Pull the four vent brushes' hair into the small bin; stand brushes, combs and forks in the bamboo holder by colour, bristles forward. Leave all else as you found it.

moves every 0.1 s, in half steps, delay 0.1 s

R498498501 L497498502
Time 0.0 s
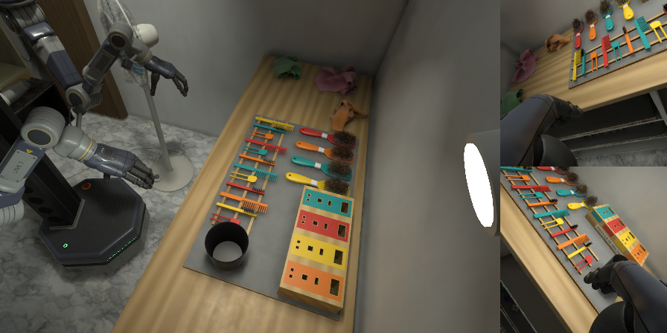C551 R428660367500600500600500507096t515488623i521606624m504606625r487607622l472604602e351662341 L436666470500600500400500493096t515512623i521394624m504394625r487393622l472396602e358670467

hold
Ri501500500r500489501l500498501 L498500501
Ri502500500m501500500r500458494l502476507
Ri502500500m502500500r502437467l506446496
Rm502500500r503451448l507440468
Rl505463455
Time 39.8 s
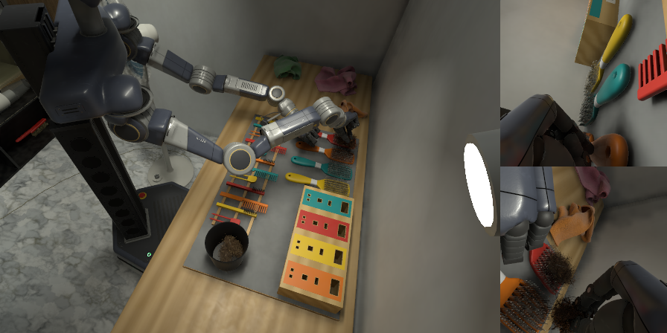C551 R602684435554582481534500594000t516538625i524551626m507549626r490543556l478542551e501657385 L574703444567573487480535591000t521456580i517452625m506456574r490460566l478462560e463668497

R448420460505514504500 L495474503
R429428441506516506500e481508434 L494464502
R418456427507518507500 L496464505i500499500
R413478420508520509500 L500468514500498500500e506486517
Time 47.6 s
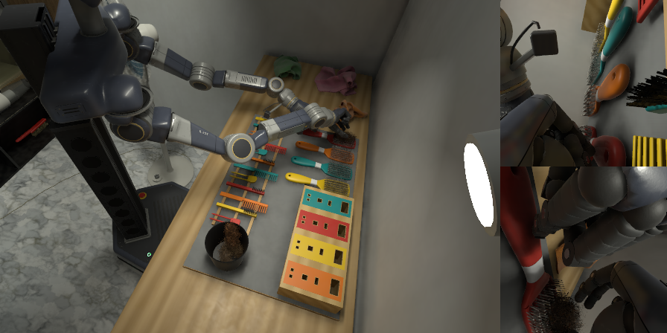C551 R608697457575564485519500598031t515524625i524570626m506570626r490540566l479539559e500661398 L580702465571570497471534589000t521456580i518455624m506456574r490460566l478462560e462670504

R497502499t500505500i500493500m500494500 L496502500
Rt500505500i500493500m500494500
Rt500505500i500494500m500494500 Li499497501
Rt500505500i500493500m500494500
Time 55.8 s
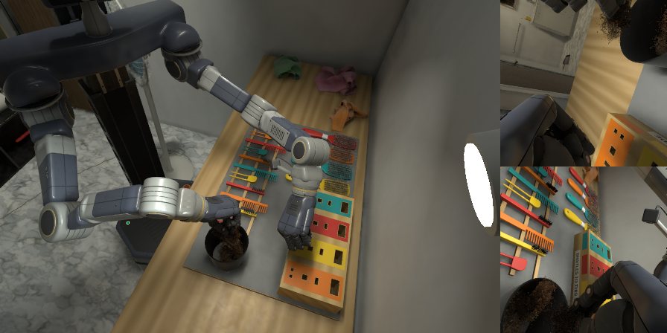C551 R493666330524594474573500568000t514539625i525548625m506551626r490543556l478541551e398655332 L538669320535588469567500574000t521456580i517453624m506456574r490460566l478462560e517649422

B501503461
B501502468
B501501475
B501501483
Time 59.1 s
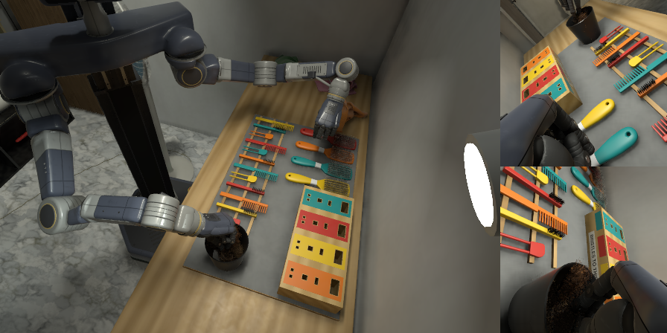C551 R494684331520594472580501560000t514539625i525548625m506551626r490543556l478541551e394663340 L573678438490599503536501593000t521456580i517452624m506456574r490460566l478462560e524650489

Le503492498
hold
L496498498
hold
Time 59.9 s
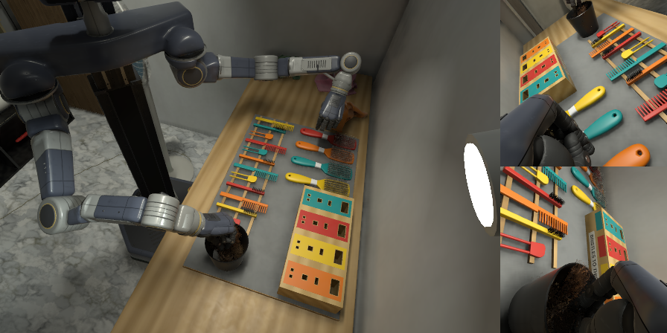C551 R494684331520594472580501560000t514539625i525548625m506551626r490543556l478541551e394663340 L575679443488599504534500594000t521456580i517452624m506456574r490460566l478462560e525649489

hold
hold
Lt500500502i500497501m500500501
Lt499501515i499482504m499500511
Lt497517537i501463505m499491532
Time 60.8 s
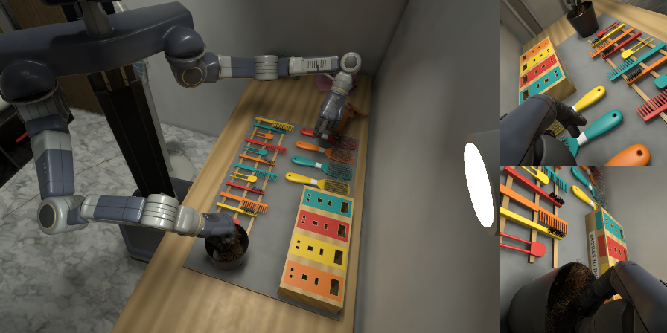C551 R494684331520594472580501560000t514539625i525548625m506551626r490543556l478541551e394663340 L575679443488599504534500594087t516505625i521403627m506403626r490460566l478461559e525649489

Lt499508498m501491499
Lt500503499
R497492502t505534483i494486493m498485490 L502510499t500490501i500507500m500508500
R497480502501498497500t503515493i498501499m500499496r500498503l500499501 L511532495t500484501i500511500m500512500
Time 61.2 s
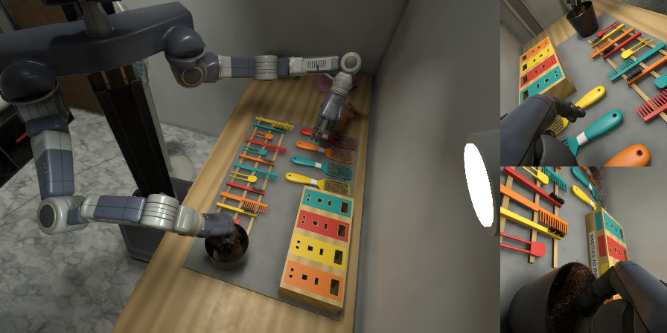C551 R494683331520594472580501560000t514539625i525548625m507551626r490543556l478541551e394663340 L575680443489599504534500594096t515509624i524398626m506396625r490460566l479461559e525649489

R497462499500496496500t501492499i500517502m500514499r500499505l501498506 L517546494t500485501i500511500m500512500
R497444499500496493500t500482500i499518501m499519500r500498506l501498507e501474487 L517550494t500488500i500510500m500512500
R495430496499494487500t500479500i499517498m499518500 L517550494499498498500t500487500i500512500m500512500
R491426487496488479500t500487500i498511498m500509500r500500502l500500504 L516548495t500487500i500511500m500512500
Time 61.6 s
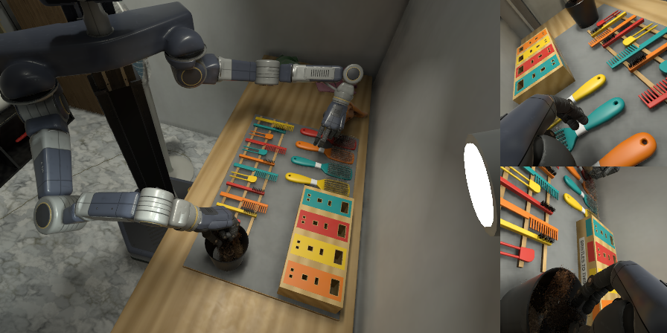C551 R494672330527592473577496563029t515525624i525567626m506570625r490541562l479539558e394658338 L580691441488599504534500594062t515490625i524414626m506413625r490460566l479461559e526651484

R491438475496482472500t500496500i499505499m500502500r500500502l500500502 L511536495t500489500i500511500m500512500
R490464462495478465500t500501500i499500500r500500502 L503516498t500499500i500501500m500502500
R490482454494478461500r500500502 Lt501488498i499507499m500506499r500500498l500500499
R490486454495478458500t500501500m500499500r500500502 Lt500501500i500501500m500502500r500499500l501500500
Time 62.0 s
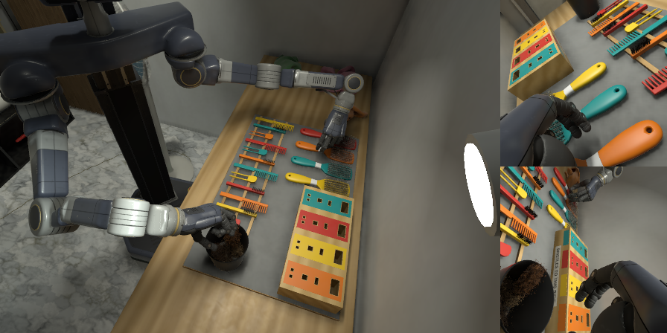C551 R493662323554581476564480575035t515522624i523572625m506572625r490541565l479539560e390662338 L581696441489599504533500594043t515480624i523423625m506422625r490460565l478461559e527652481

R490488454493476459500 Lt500488498i500508499m500508499r500500499l500500499
R493488455494476461500 Lt499503500i501501500m500502500r500500501l500500501
R494488454494476461500 Lt500493499i500504499m500504499r500500499l500501500
R493488452493476459500 Lt500506501i500499501m500499501r500500501l500500501
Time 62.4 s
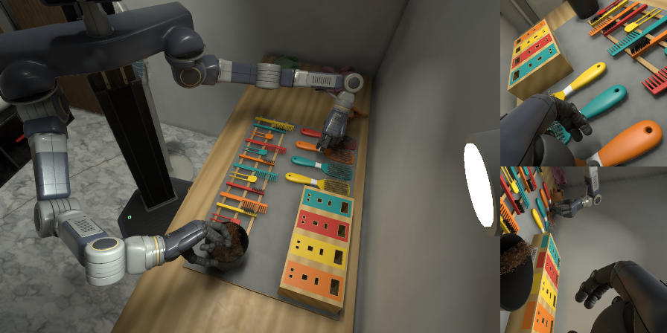C551 R493659313579559485541467585035t515522624i523571625m506571625r490541566l479539560e390665340 L581696441489599504533500594033t515475624i524428625m506428625r490460565l478461559e527652482

R494490464494482468500
hold
hold
R497498502
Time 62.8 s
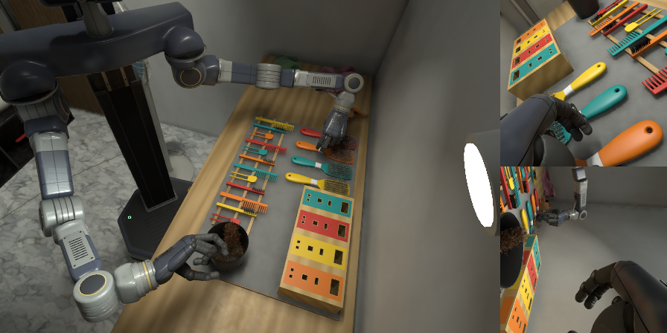C551 R493657308588547491529464589035t515522624i523571625m506571625r490541566l479539560e393663339 L581696441489599504533500594038t515480624i524427626m506427626r490460566l478461560e527652482

R496498500500500500500
hold
hold
hold
hold
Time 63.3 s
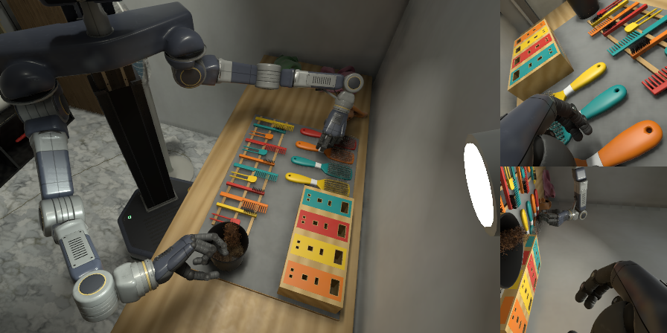C551 R493657308588547491529464589035t515522624i523571625m506571625r490541566l479539560e393663339 L581696441489599504533500594038t515480624i524427626m506427626r490460566l478461560e527652482

L497496499
L496496498
hold
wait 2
L498516504500502500500
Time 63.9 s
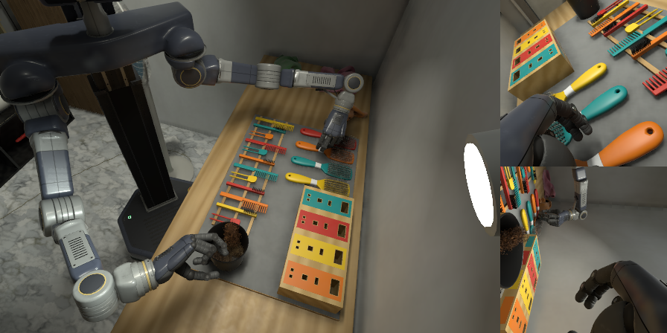C551 R493657308588547491529464589035t515522624i523571625m506571625r490541566l479539560e393663339 L581696440489599504533500594038t515480624i524427626m506427626r490460566l478461560e527652482

L499532506
L498534504
L497528502
L497526502
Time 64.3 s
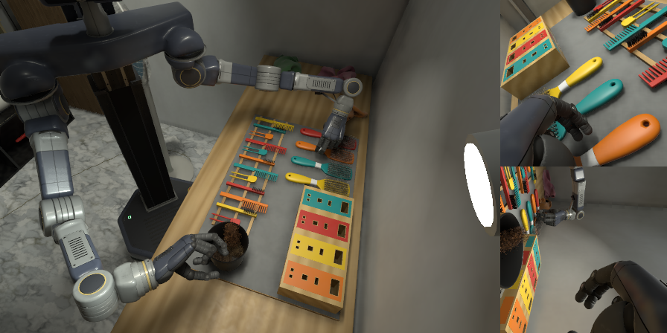C551 R493657308588547491529464589035t515522624i523571625m506571625r490541566l479539560e393663339 L581702441488599504534500594038t515480624i524427626m506427626r490460566l478461560e526655480

L498520501e503498493
L497510499
hold
L497502502
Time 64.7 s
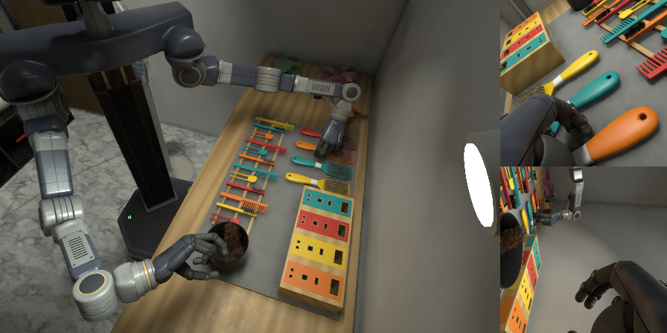C551 R493657308588547491529464589035t515522624i523571625m506571625r490541566l479539560e393663339 L581706441489599504534500594038t515480624i524427626m506428625r490460566l478461560e526655480

hold
Lt500495500i500506499m500504500
Li500507499
Lt500495500i500506500m500505500
Lt500496500i500504500m500504500
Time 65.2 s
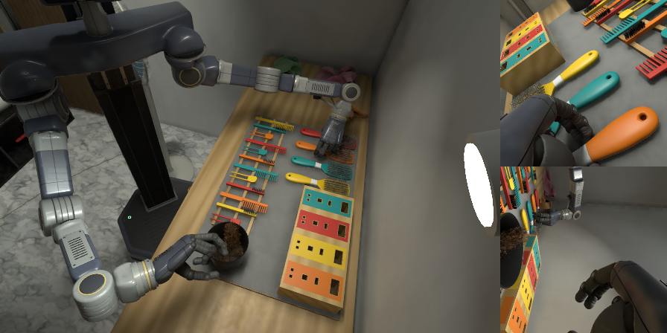C551 R493657308588547491529464589035t515522624i523571625m506571625r490541566l479539560e393663339 L581706441489599504534501594030t515476624i524433625m506430625r490460566l478461560e526655480

Lt500496500i500504500m500504500
Lt500496500i500505500m500504500
Lt500501500i500501500m500504501
Lm500504501
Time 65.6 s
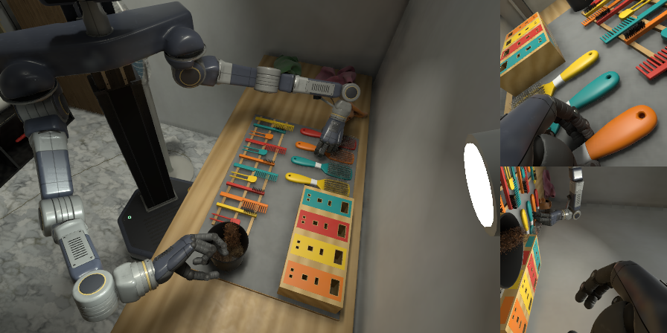C551 R493657308588547491529464589035t515522624i523571625m506571625r490541566l479539560e393663339 L581706441489599504534501594024t515473625i524435626m507434625r490460566l478461560e526655480

Li500500499m500504500
Lm500505500
Lm500505500
Lt500493499i499502500m500502500
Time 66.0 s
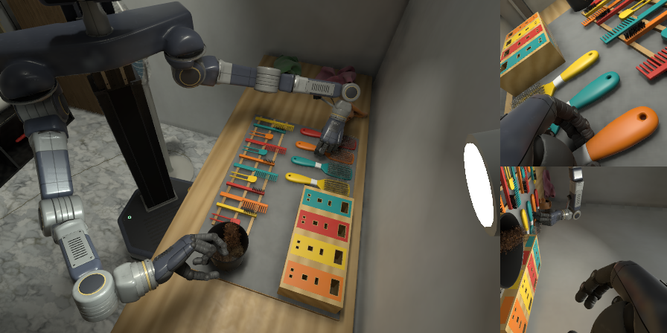C551 R493657308588547491529464589035t515522624i523571625m506571625r490541566l479539560e393663339 L581706441489599503534501594024t515475625i524435625m507438625r490460566l478461560e526655480

L498502504503500501500t501481495i499508498m499506497r500500498l501500498
Lt502470490i498513496m499511494r500500497
L498500501t503469488i498514495m499514493r500500497l501500497
L498484501i498515495m499515493r500500497
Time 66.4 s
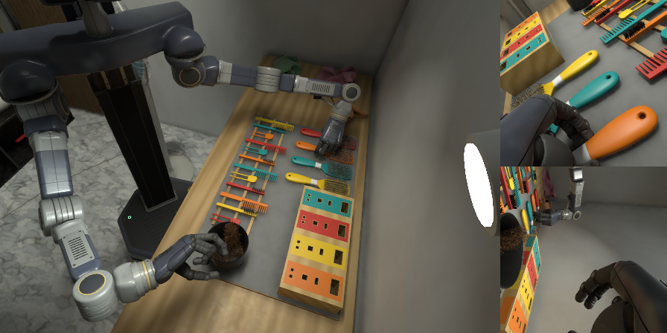C551 R493657308588547491529464589035t515522624i523571625m506571625r490541566l479539560e393663339 L581706441488599504534500594020t515472624i523436625m506438625r490460564l479461558e526655480

L497466502r500500497l501500498
L497456502t502478493i499512497m499512495r500500497l501500498
L496458500t502479494i498511497r500500497l500500498
L497474499t502476492i498512496m499513495l500500498
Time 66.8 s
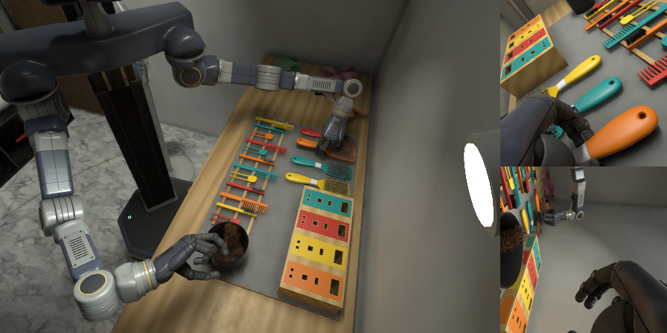C551 R493657308588547491529464589035t515522624i523571625m506571625r490541566l479539560e393663339 L581699441488599505534500594020t515472624i524437625m506438625r490460560l479461555e527652481

Lt503473490i498514495m499514494r500499497l500500498
Lt503469488i498515495m499515493l500499498
hold
L496492500498500497500r499499499l500499499
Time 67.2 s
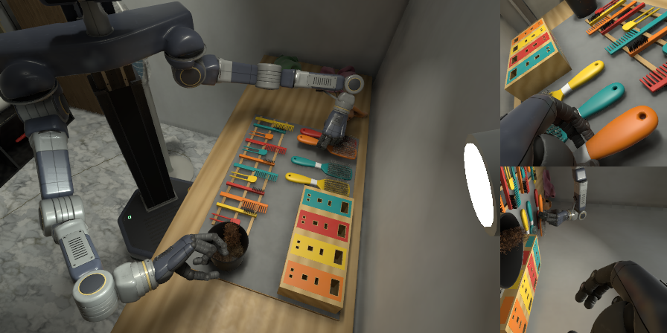C551 R493657308588547491529464589035t515522624i523571625m506571625r490541566l479539560e393663339 L582697441488599505534500594019t515472624i523437625m506439625r491459557l479460552e527652481

L494470502493500481500l500499499
L490448499487500465500
L484440475485498458500r500499499l500499499e461528558
L480442442485498458500
